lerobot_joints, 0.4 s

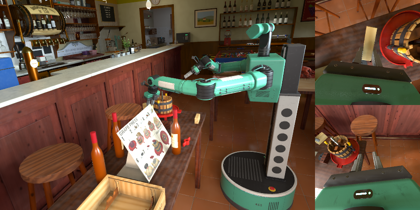R joints 75 38 -64 123 -141 84 60, 628 -100 283, 79 21 -58, 25 -97 0, 33. L joints 88 42 -85 66 -91 73 -5, 792 348 163, 29 -15 -94, -46 -89 0, 27. Torso joints 559. Base. Camera 247 1579 665, 34 -87 -35, -94 -35 -6
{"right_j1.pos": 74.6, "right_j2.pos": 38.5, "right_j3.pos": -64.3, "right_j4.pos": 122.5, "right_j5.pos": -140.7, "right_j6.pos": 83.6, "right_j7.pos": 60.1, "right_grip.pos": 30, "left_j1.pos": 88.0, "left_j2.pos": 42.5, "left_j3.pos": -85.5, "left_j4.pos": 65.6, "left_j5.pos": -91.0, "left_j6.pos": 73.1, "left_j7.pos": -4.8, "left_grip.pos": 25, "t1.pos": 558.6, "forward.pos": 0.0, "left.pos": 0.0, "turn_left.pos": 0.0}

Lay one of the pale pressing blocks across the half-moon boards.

{"right_j1.pos": 74.6, "right_j2.pos": 38.5, "right_j3.pos": -64.3, "right_j4.pos": 122.5, "right_j5.pos": -140.6, "right_j6.pos": 83.6, "right_j7.pos": 60.1, "right_grip.pos": 30, "left_j1.pos": 95.4, "left_j2.pos": 40.3, "left_j3.pos": -87.3, "left_j4.pos": 73.6, "left_j5.pos": -93.5, "left_j6.pos": 78.7, "left_j7.pos": 17.3, "left_grip.pos": 0, "t1.pos": 558.2, "forward.pos": 0.0, "left.pos": 0.0, "turn_left.pos": 0.0}
